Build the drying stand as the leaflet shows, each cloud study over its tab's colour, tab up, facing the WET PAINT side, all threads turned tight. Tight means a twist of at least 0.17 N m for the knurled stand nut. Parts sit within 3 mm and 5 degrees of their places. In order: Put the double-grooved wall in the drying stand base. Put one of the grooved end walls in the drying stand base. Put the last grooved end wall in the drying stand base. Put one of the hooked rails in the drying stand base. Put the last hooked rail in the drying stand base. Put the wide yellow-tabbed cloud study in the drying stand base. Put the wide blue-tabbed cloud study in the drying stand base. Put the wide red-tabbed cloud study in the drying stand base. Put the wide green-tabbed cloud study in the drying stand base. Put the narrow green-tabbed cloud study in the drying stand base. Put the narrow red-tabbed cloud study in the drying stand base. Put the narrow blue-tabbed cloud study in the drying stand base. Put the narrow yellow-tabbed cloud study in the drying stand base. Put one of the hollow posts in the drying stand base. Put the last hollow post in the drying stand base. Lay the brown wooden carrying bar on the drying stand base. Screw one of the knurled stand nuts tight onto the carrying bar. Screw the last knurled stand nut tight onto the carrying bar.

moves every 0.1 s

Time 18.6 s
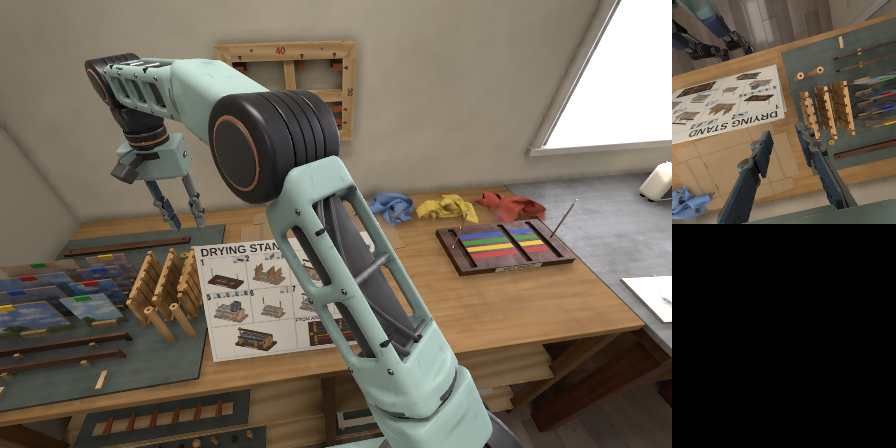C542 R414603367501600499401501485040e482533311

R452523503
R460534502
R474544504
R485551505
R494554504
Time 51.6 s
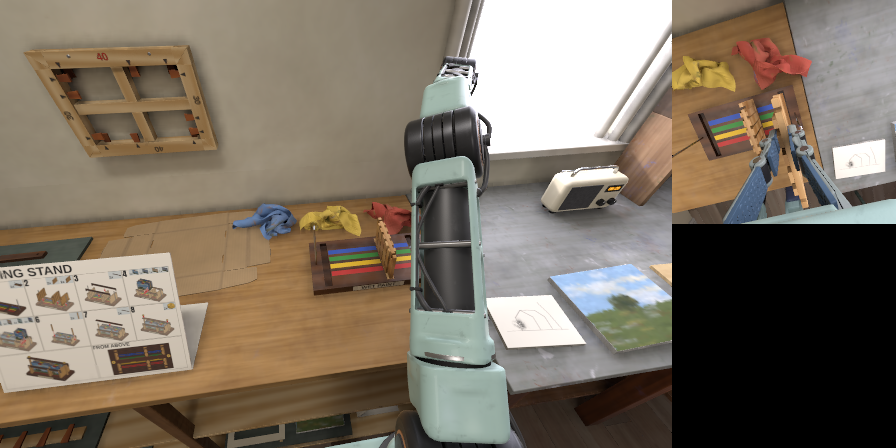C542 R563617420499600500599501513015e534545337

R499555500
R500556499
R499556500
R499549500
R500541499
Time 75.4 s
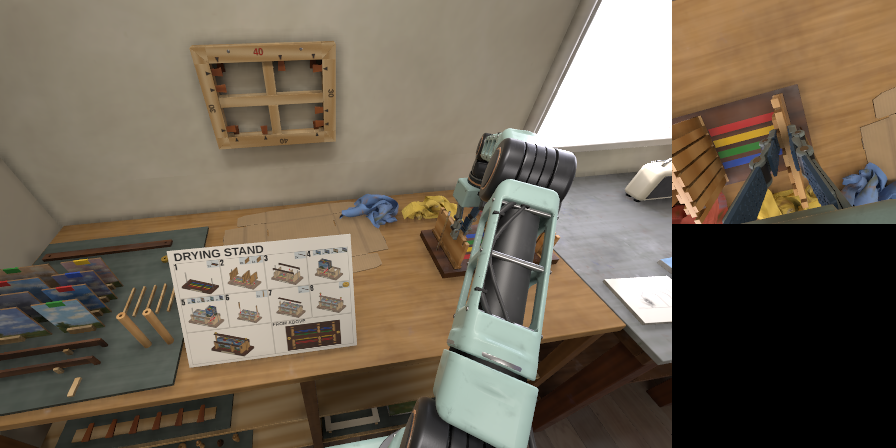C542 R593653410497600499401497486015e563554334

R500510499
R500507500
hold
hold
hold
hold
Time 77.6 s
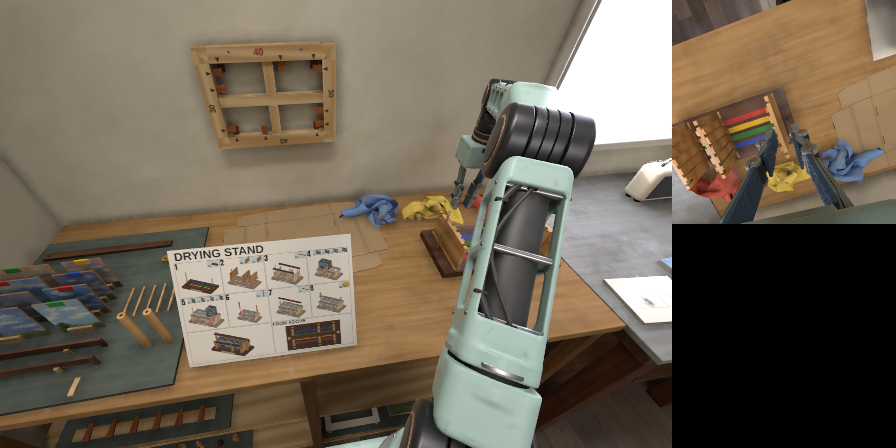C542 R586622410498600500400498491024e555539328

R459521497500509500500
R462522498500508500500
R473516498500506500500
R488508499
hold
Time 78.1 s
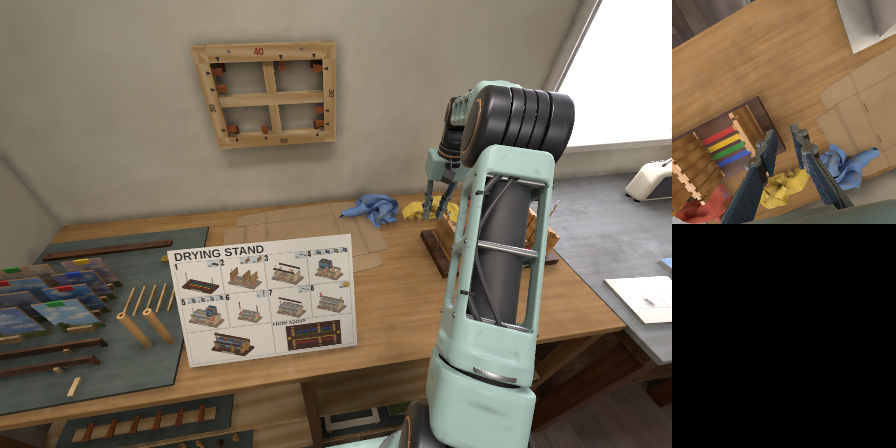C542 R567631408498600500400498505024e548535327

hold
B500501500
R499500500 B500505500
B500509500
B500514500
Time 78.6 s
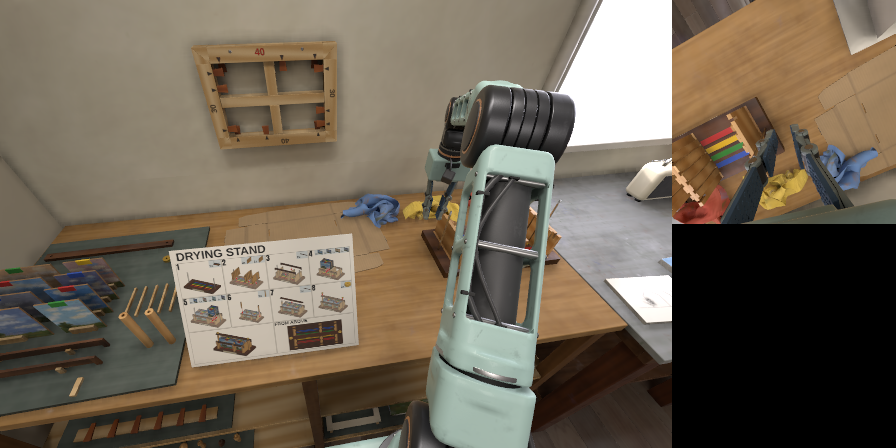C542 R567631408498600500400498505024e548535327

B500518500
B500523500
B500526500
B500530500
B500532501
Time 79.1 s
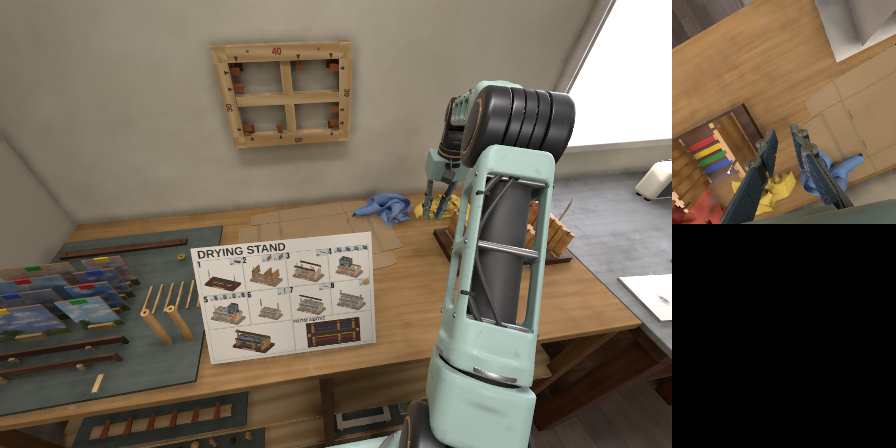C542 R567631408498600500400498505024e546535327

B500534501
B500536500
B500538500
B500538500
B500537500
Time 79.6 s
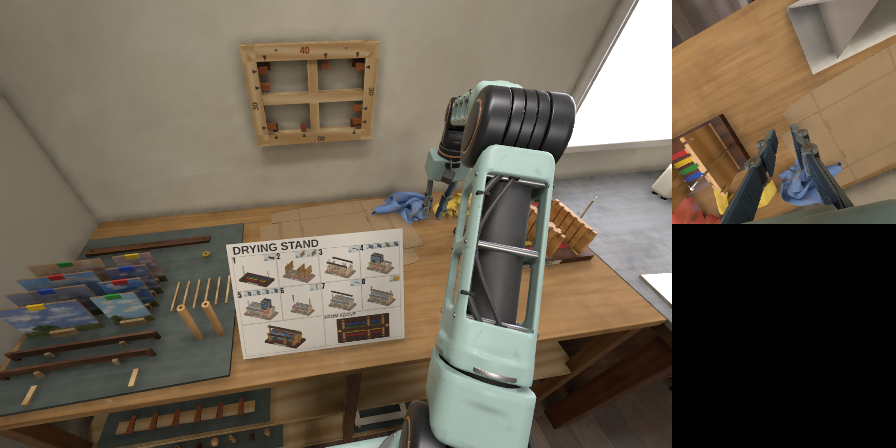C542 R567631408498600500400498505024e548535327

B500536500
B500535500
B500533500
B500531501
B500527501
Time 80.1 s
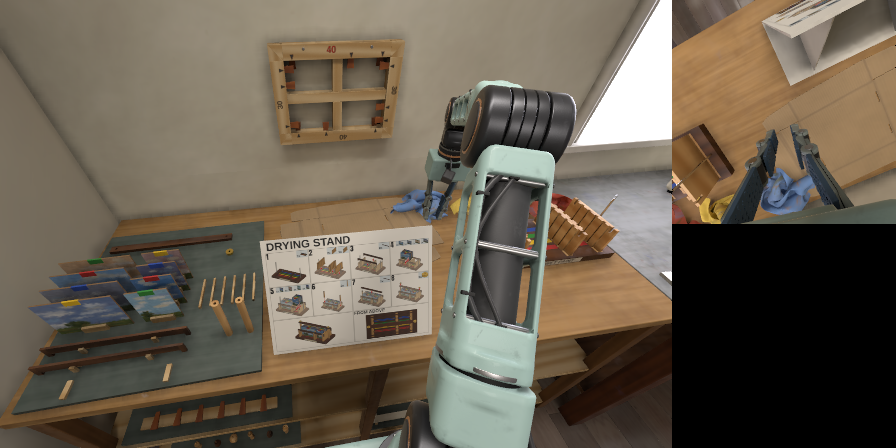C542 R567631408498600500400498505024e548535327

B500524500
B500520500
B500516500
B500511500
B500507500
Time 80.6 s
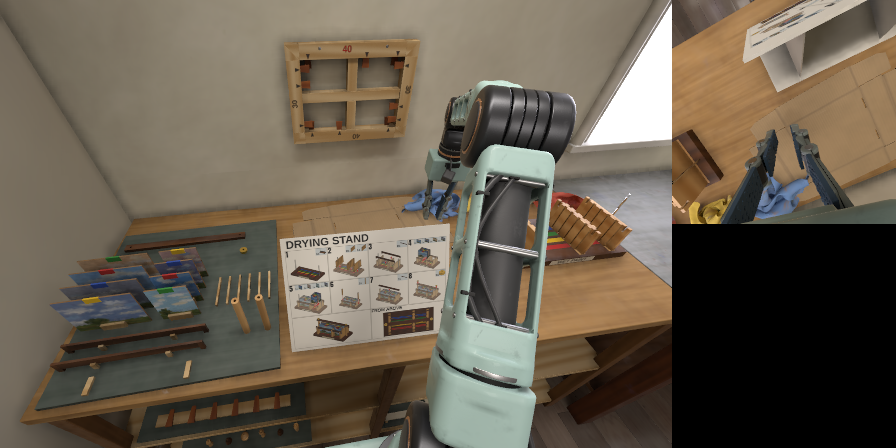C542 R567631408498600500400498505024e548535327

hold
hold
hold
hold
hold
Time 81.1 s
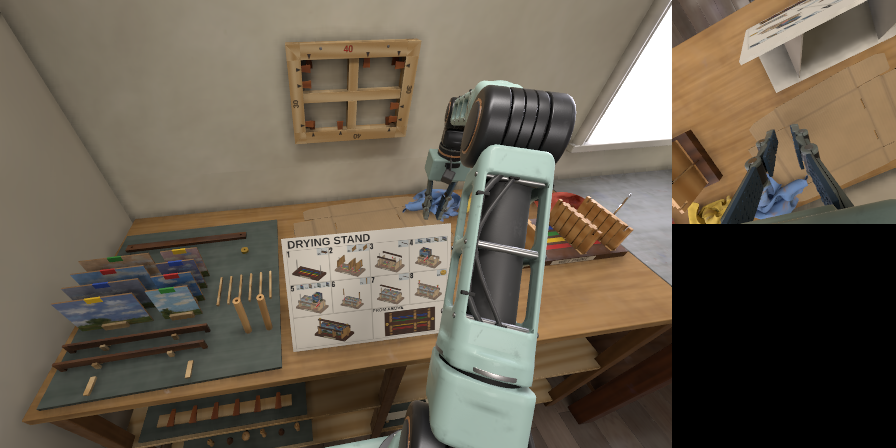C542 R567631408498600500400498505024e548535327

R481500502500503500500
R462501503500507500500
R448500504500509500500
R444500503500509500500
R444500502500509500500
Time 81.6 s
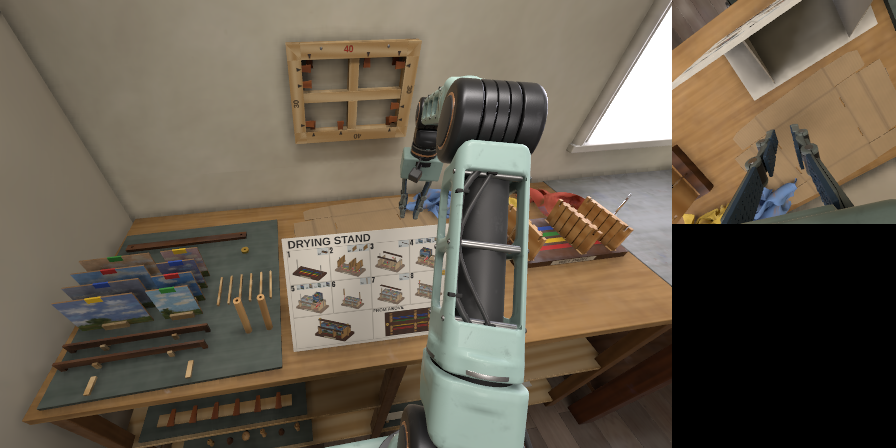C542 R548631410498600500401498517024e538532327

R444501500500510500500
R444501499500510500500
R444501497500510500500
R443501496500510500500
R443500495500510500500
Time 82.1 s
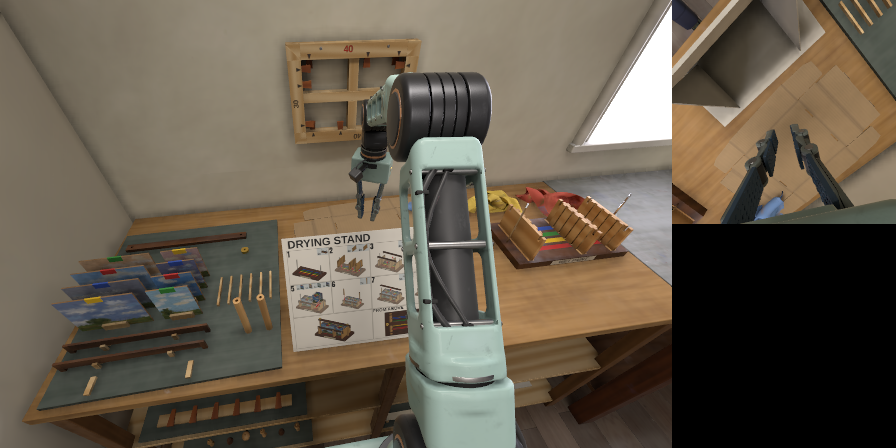C542 R520632409499600500406499533024e523531327

R444501493500511501500
R445501492500511501500
R444501490500510500500
R444501489500510500500
R445501487500511501500
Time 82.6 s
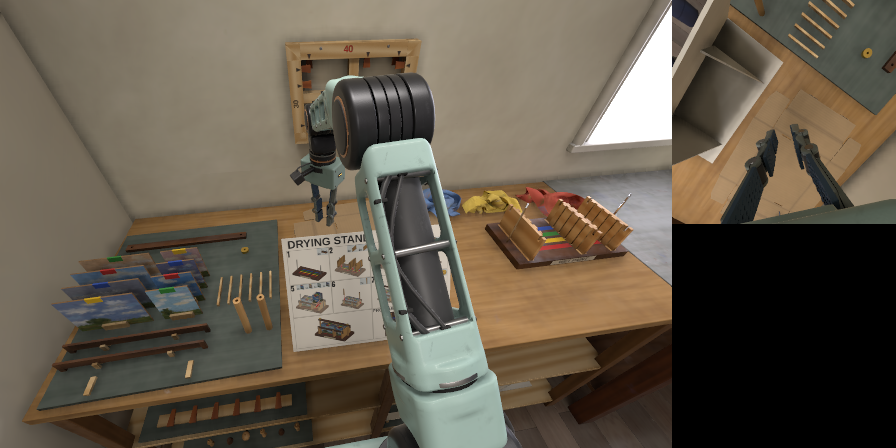C542 R487632404499600500415499553024e508531324

R447501486500511501500
R446501484500510500500
R445501483500510500500
R447501481500511500500
R447501479500511501500
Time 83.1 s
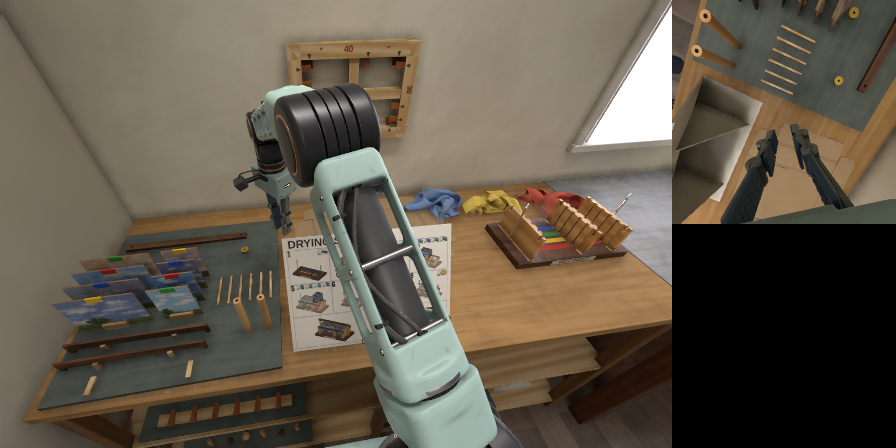C542 R458633395499600500427499569024e494533320

R448501478500510501500
R449500477500510500500
R449500475500511500500
R450502473500511501500
R453502473500510501500
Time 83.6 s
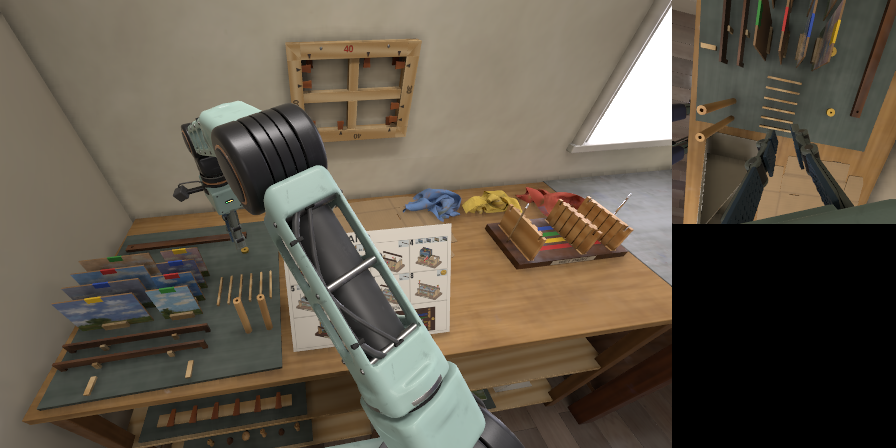C542 R430633382499600500442499582024e480537314

R454501473500510500500
R455502472500510500500
R456503471500509501500
R457504470500509501500
R457504469500509500500
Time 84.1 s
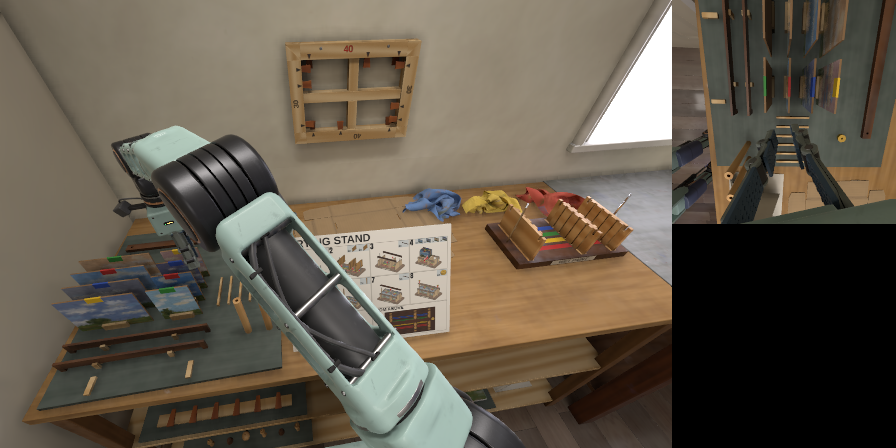C542 R406634367499600500458499591024e467543307

R459506467500509500500
R459507466500510501500
R461509467500509501500
R461512466500509501500
R463517466500509500500
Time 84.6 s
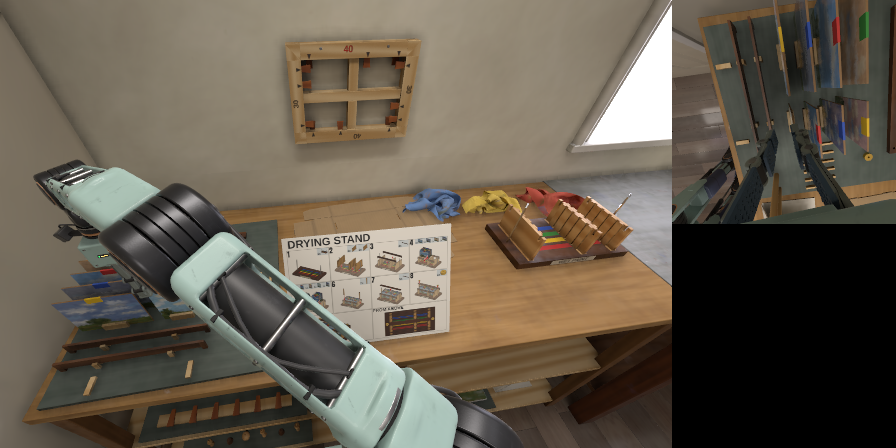C542 R386638351500600500473499596024e456552299

R467522468500508500500
R476534477500505501500
R486544487500503501500
R494546495
R498540499
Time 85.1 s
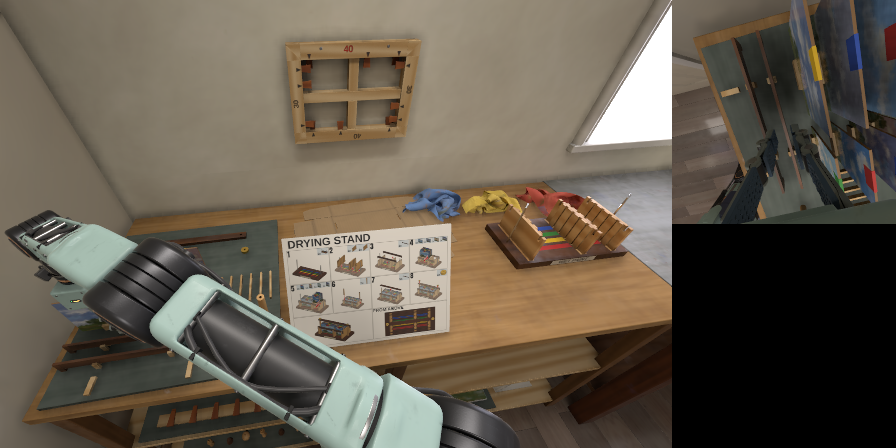C542 R373658338500600501484499599024e448567296

R500524500
hold
R500499501
hold
R500502500
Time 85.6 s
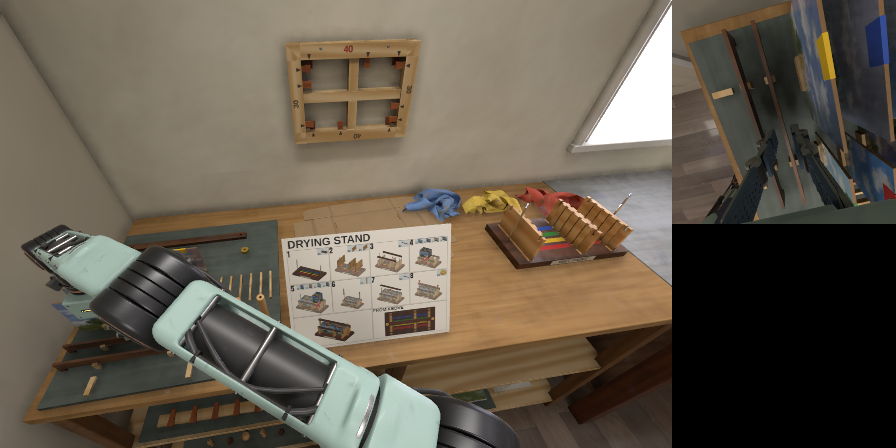C542 R373664338499600501484499599024e447570296

R501510501
R502519501501500500500
R501520501
R500516500
R499510500
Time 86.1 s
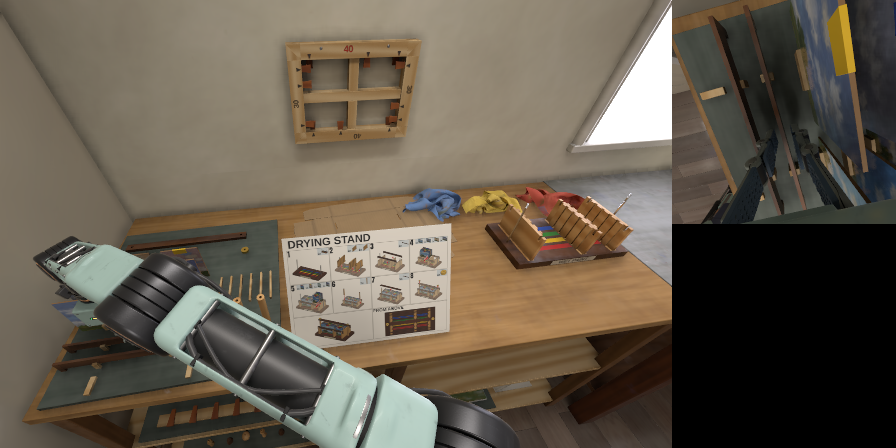C542 R374671338499600501484498599024e446573296

R500506500
R500502500
hold
R500500500500500500476
hold
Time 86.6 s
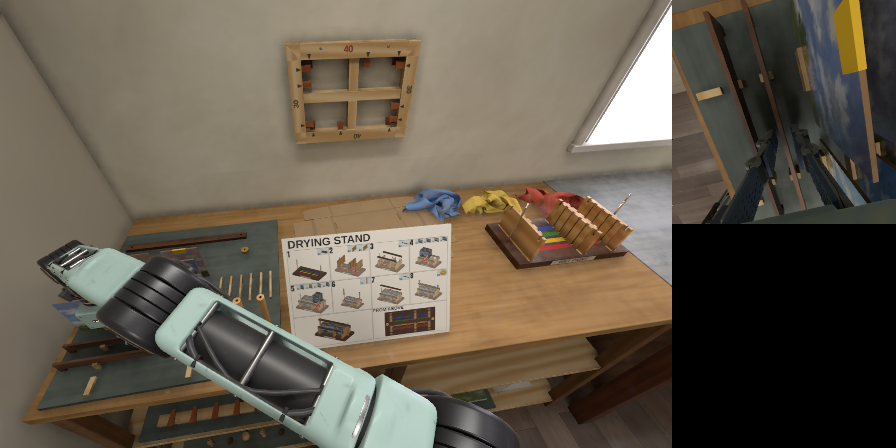C542 R374673338499600501484498599024e446574296

hold
hold
hold
hold
R500497501
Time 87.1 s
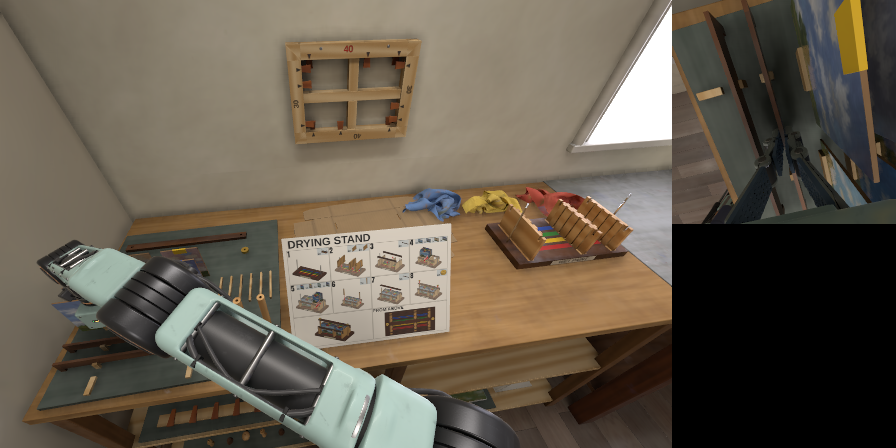C542 R374673338499600501484499599005e446574297

R500481501
R500463501
R502450502
R504446503
R509446510
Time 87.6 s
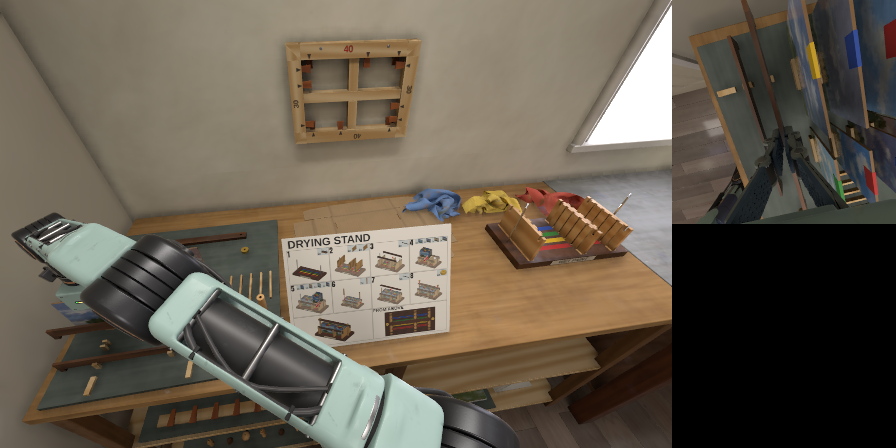C542 R374654339499600502483498599005e449563295

R516450517
R524459524
R531466530
R536476535
R538484537
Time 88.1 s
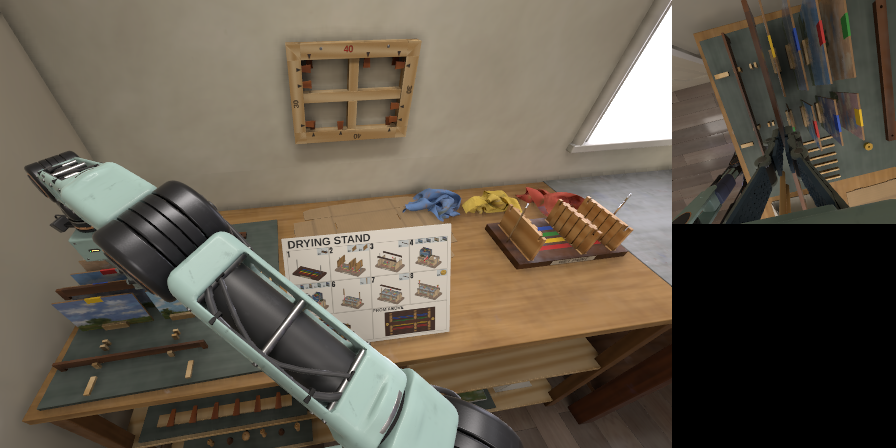C542 R388633353499600501483498599005e458549300

R541492537500501499500
R543497537
R543501536
R543502535
R544503535
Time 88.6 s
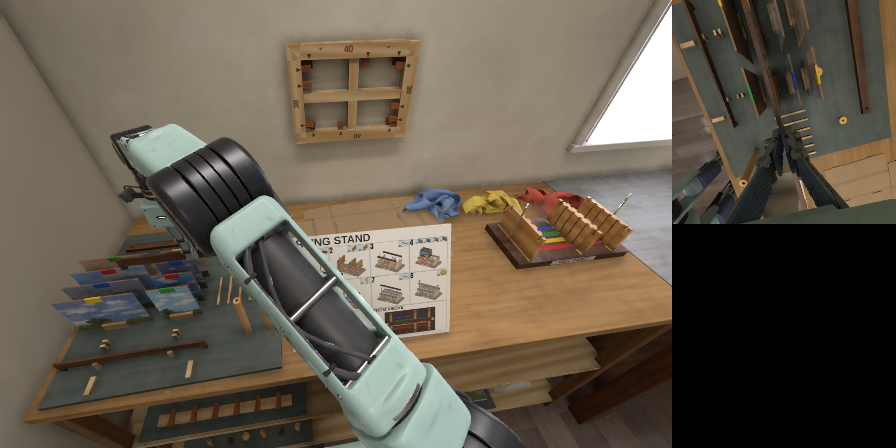C542 R408631371499600501484499599005e469542308

R544503533499500500500
R546504532
R547504531
R548503530501500499500
R548503529
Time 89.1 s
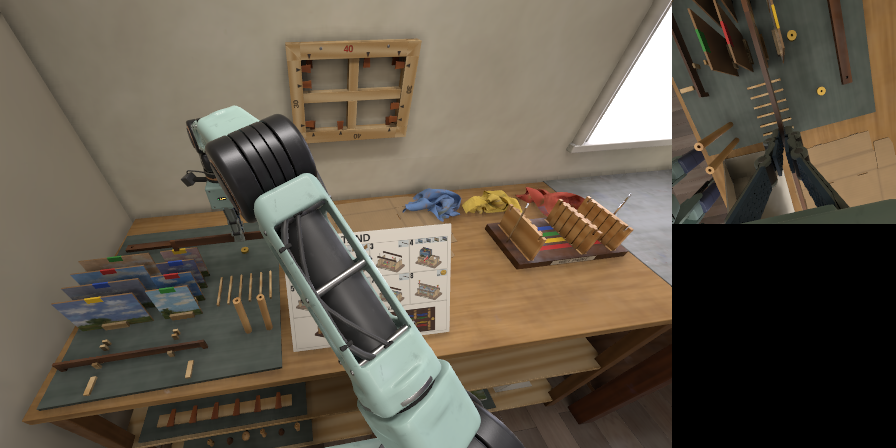C542 R436633390499600501484499599005e480540317

R549504528
R549504527
R550504526
R550504525500501499500
R551504524
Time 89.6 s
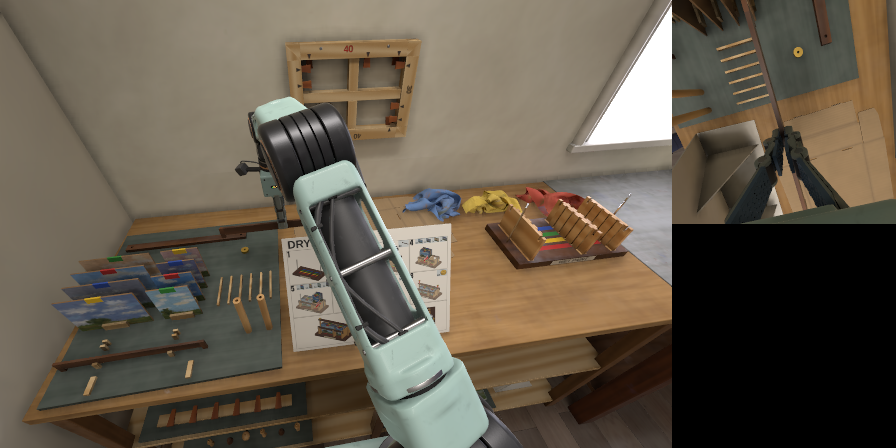C542 R462635404500600501485499599005e491540325

R552503522
R552503521500500500500
R553503520
R553504519
R553504518
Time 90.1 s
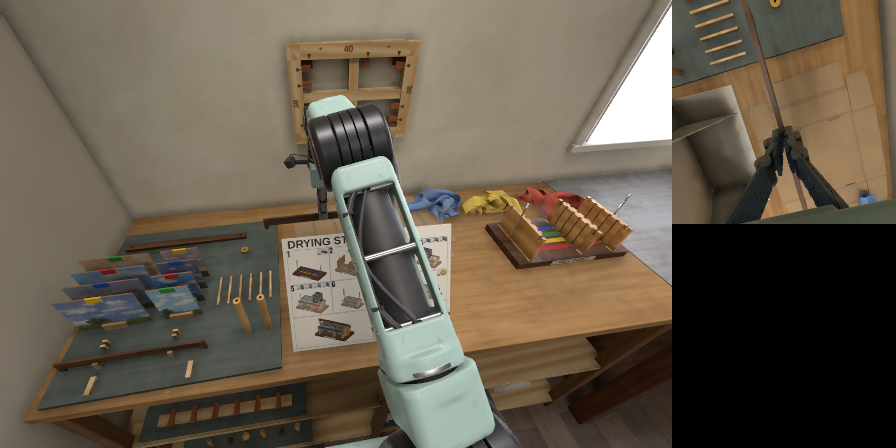C542 R491637416500600501485499599005e503542332

R553504516
R553503515
R554503514
R553503513
R548503511500501499500
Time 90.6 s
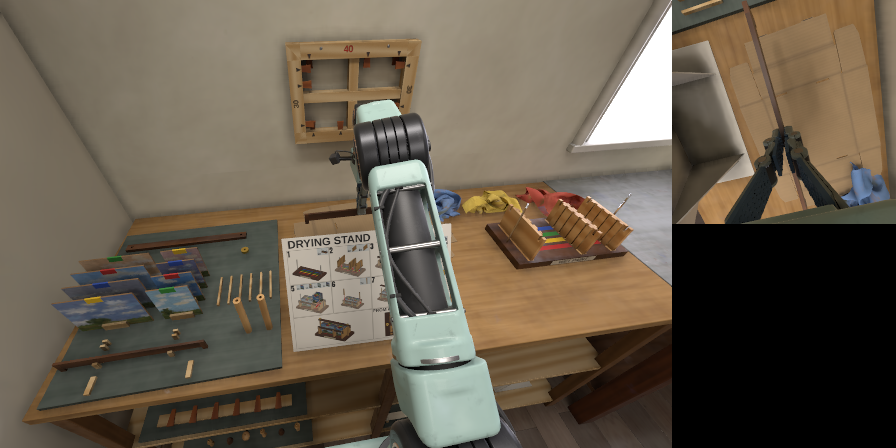C542 R520639424500600501485499599005e518547338

R539503508
R524501505
R508500502500500500500
hold
hold
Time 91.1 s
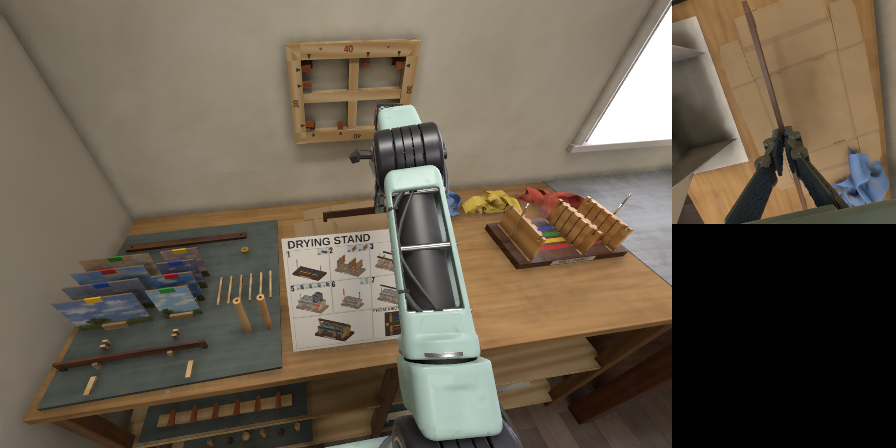C542 R531640426500600500486500599005e523551340

hold
B500498500
B500496500
B500494500
B500492500
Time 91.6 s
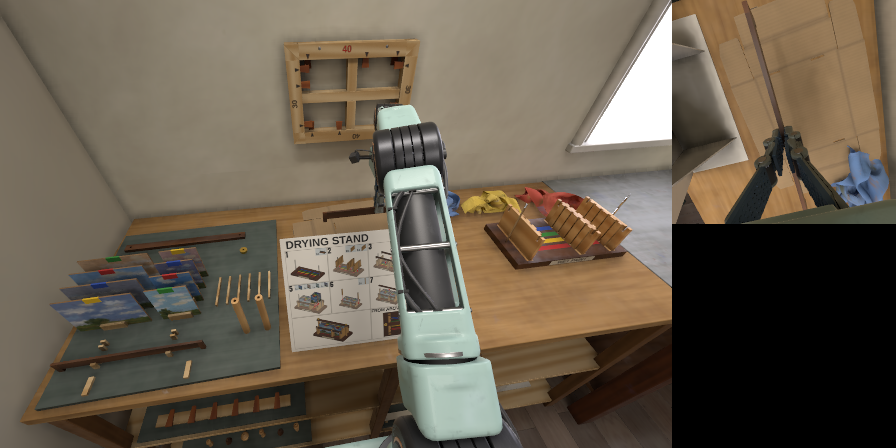C542 R531640426500600500486500599005e523551340

B500489500
B500486500
B500484500
B500482500
B500480500
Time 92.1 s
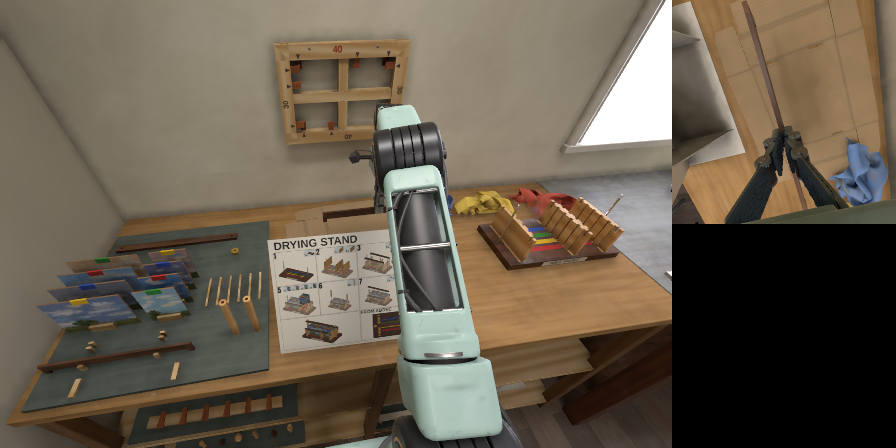C542 R531640426500600500486500599005e523551340

B500478500
B500475500
B500474500
B500472500
B500470500
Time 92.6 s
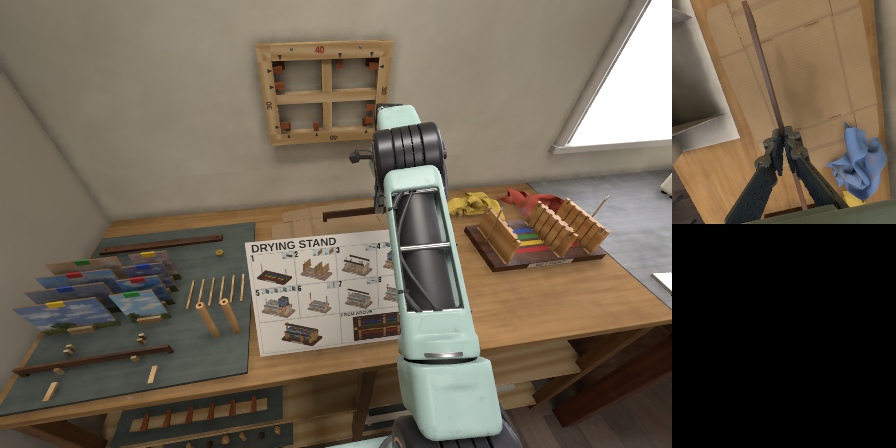C542 R531640426500600500486500599005e523551340

B500468500
B500467500
B500465500
B500464500
B500464500
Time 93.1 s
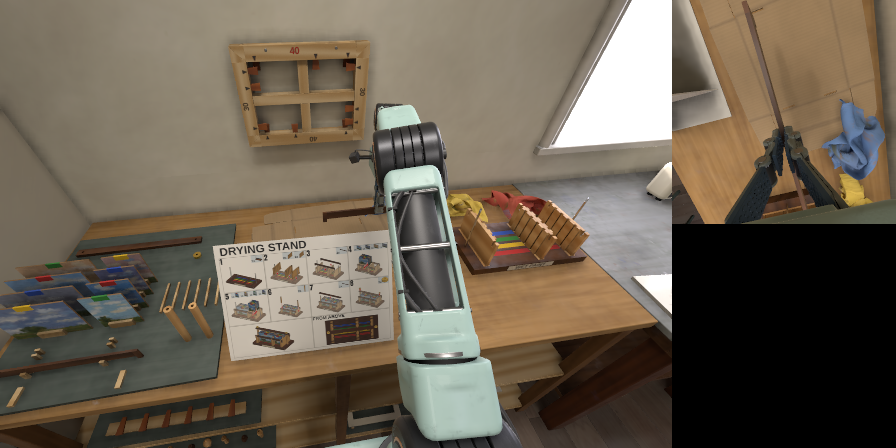C542 R531640426500600500486500599005e523551340

B500462500
B500461500
B500460500
B500460500
B500460500
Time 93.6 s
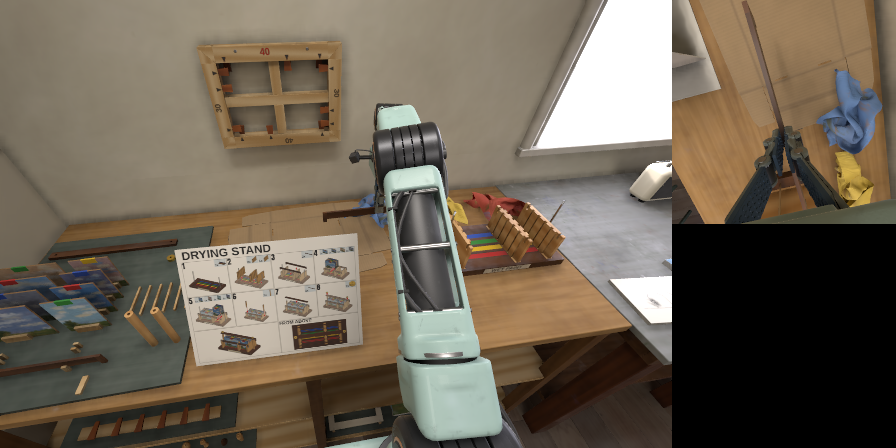C542 R531640426500600500486500599005e523551340

B501460500
B501460500
B500460500
B500460500
R500500499 B500460500
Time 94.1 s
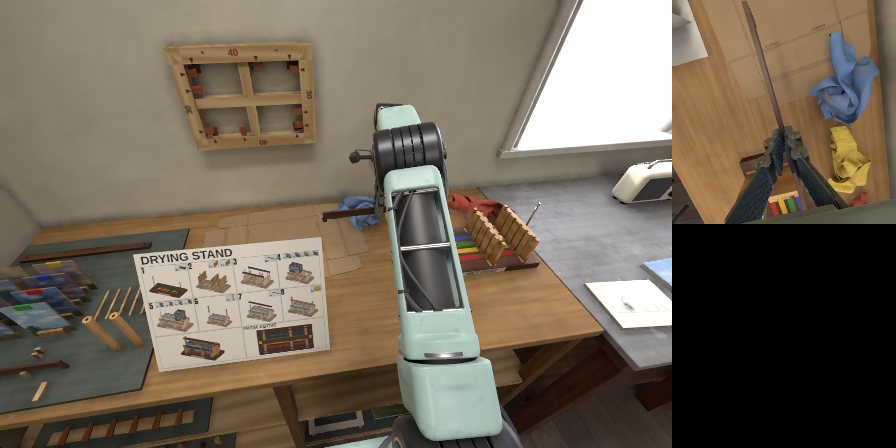C542 R531640426500600500486500599005e523551340

B500461500
B500462500
B500462500
B500463500
B500464500
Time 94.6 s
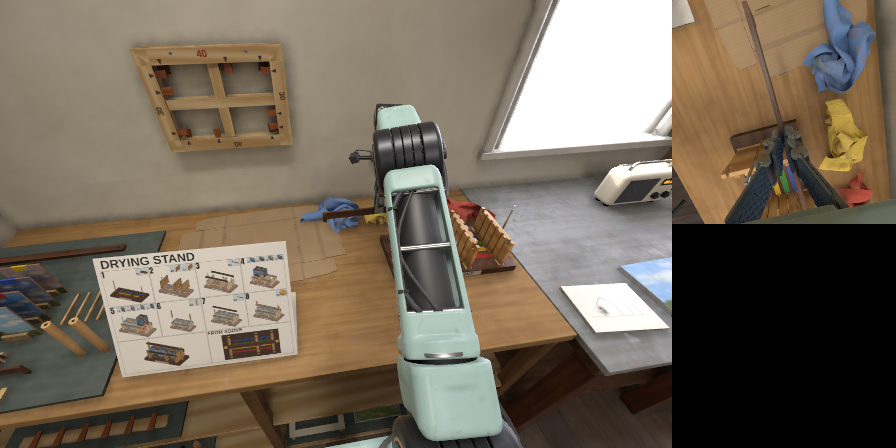C542 R531640426500600500486500599005e523550340

B500466500
B500468500
B500470500
B500471500
B500472500
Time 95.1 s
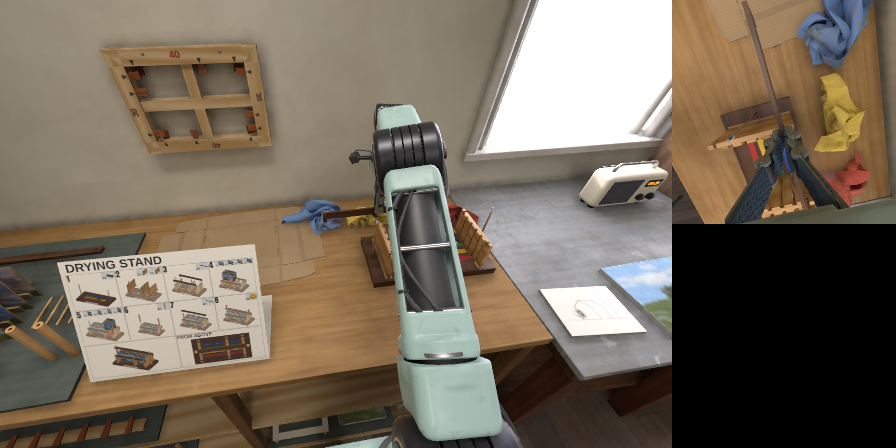C542 R531640426500600500486500599005e523550340

B500475500
B500477500
B500478500
B500480500
B500483500
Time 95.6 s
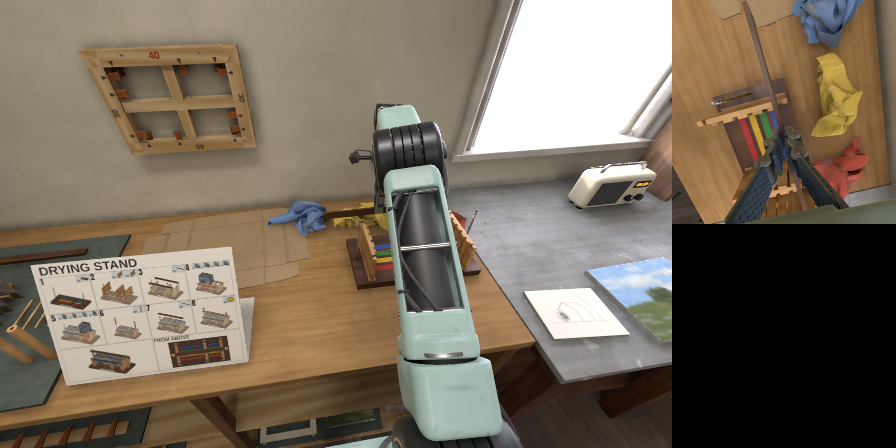C542 R531640426500600500486500599005e523550340

B500486500
B500488500
B500490500
B500493500
B500495500
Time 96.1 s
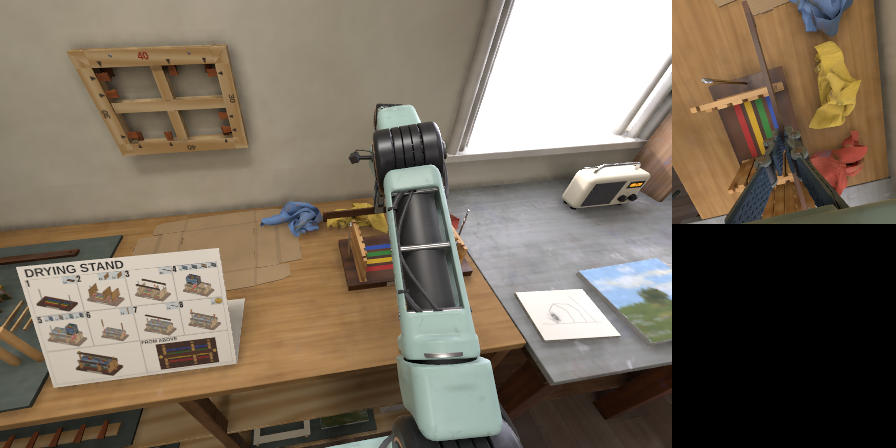C542 R531640426500600500486500599005e523550340

hold
hold
hold
R516493503
R534488507
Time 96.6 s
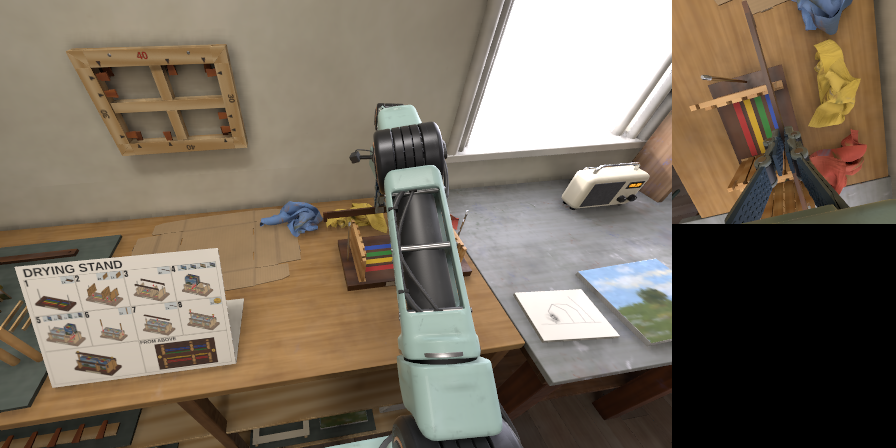C542 R533639426501600501486500599005e524551341

R543489508
R540496508499500501500
R529510506
R517523504
R508518502501500500500
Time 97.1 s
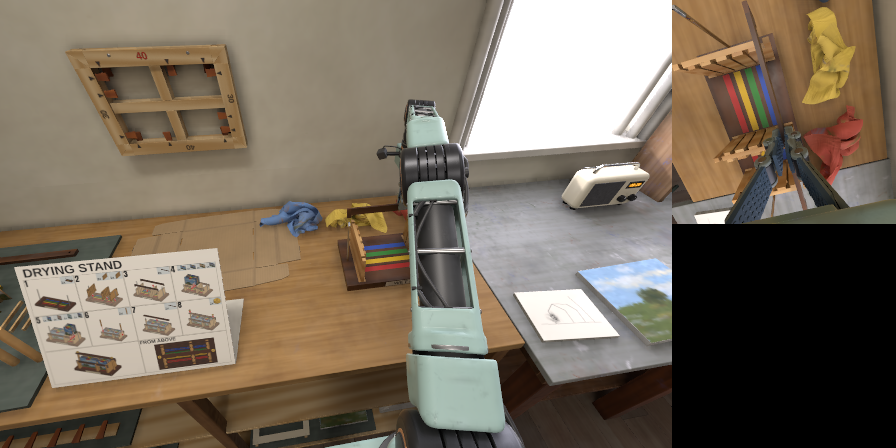C542 R550641430499600499486501599005e535561344

R502506501
hold
hold
R500504499
R500508499
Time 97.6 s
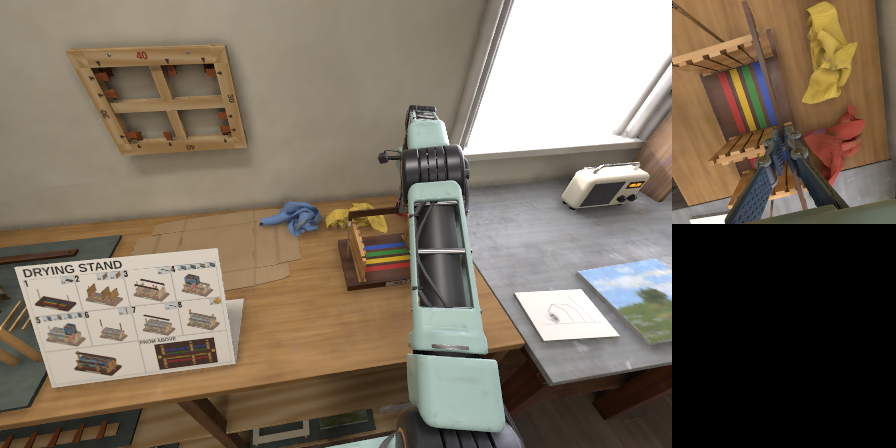C542 R551643430499600500486500599005e535561344

R500510499
R500511500
R500511500
R500510500
R500507500500499500500
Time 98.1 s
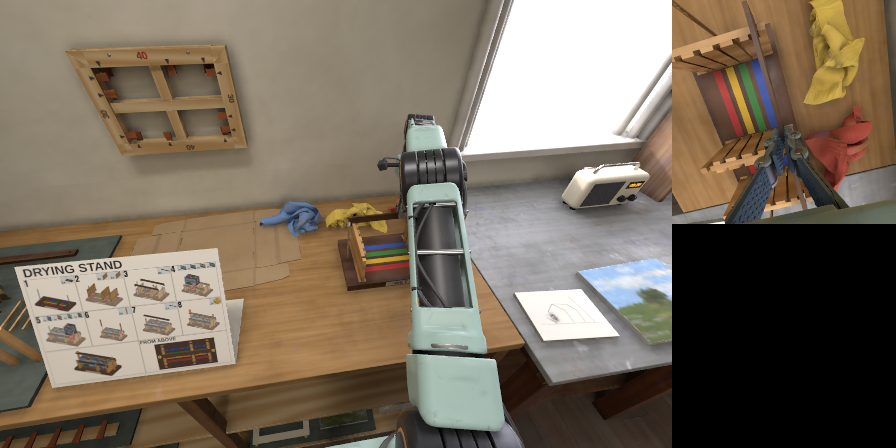C542 R551649430499600500486500599005e535562345

hold
R500502500500501500500
R500502500500502500500
R500504499
R500507500499500500500
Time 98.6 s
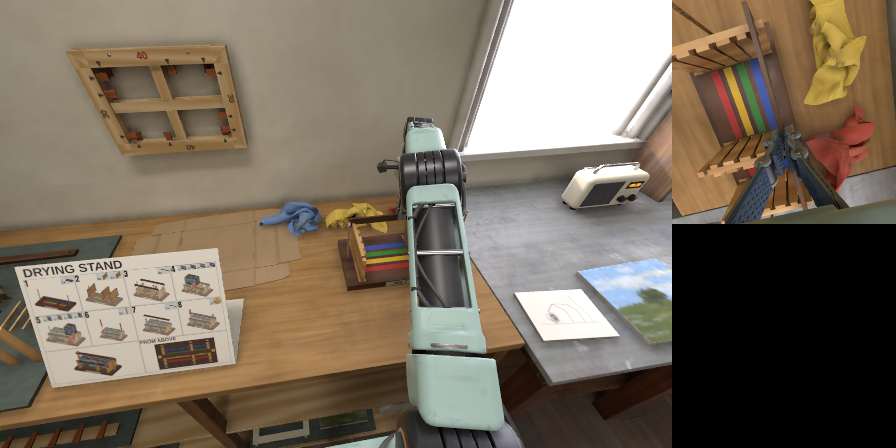C542 R551650430499600500487499599005e535563345

R500509500
R500510500500500500500
hold
hold
R500502500
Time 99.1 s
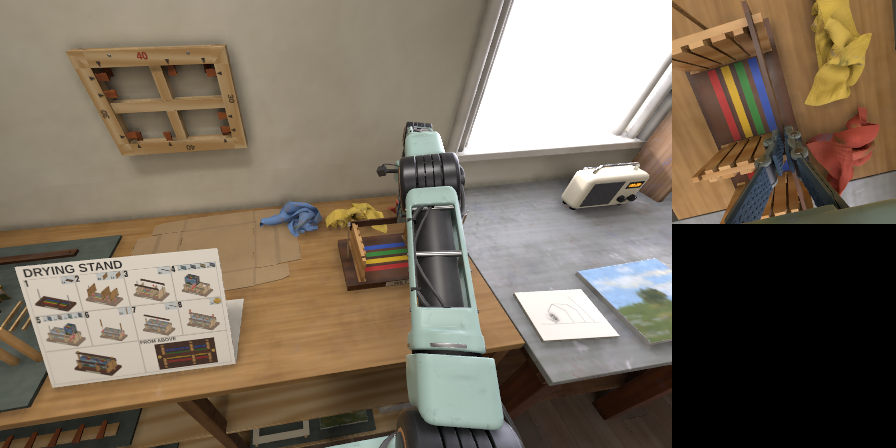C542 R551653430499600500486500599005e535564346

hold
R500502500500500500518
hold
hold
hold
R500498500
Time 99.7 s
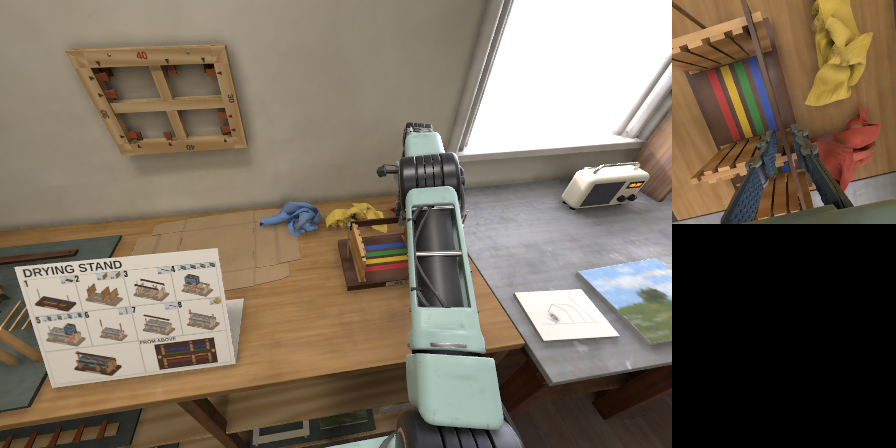C542 R551654430499600500486500599024e535565346

R500487500
R500476500
R498472500
R496476500
R489484501
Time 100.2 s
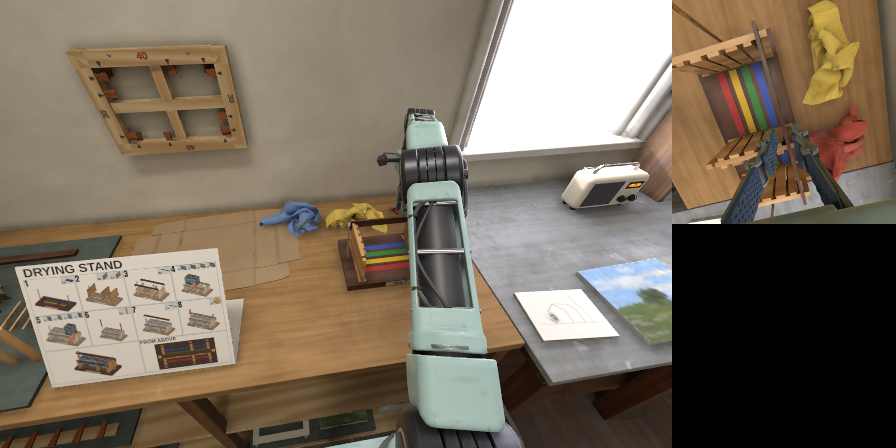C542 R550643430499600500486500599024e535560344

R482493501
R476500502
R477504502
R486504501
hold
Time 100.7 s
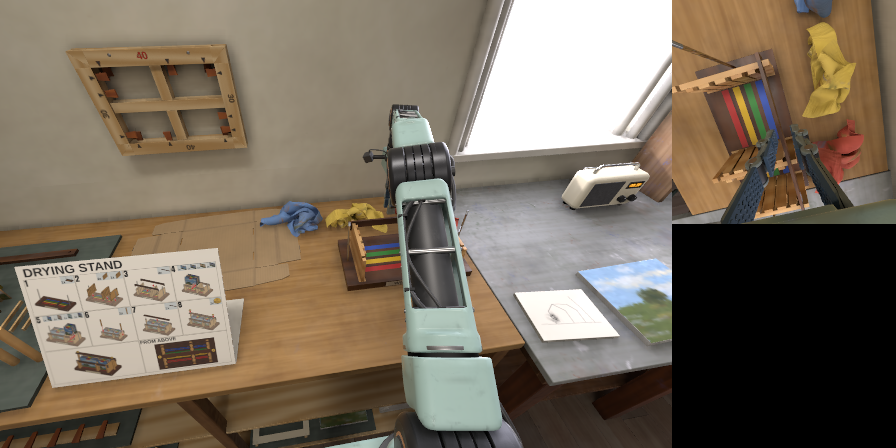C542 R540642431499600500486500599024e530560344

hold
hold
hold
B500501500
B500503500
B500506500
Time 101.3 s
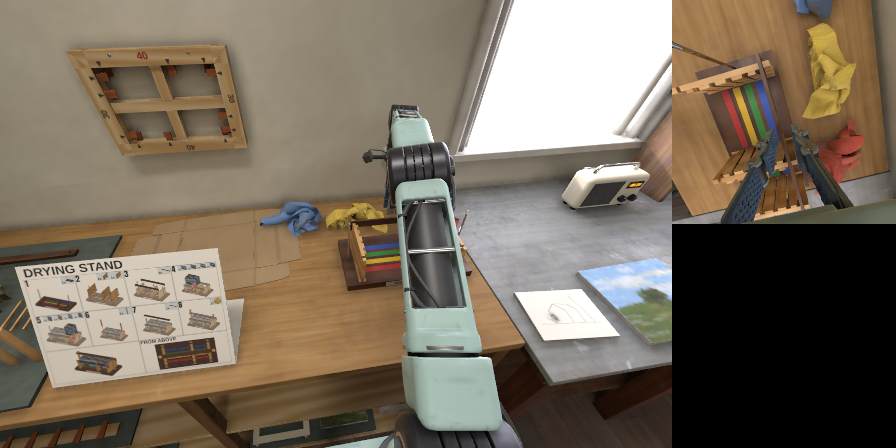C542 R540642431499600500486500599024e529560344

B500509500
B500512500
B500514500
B500516500
B500519500
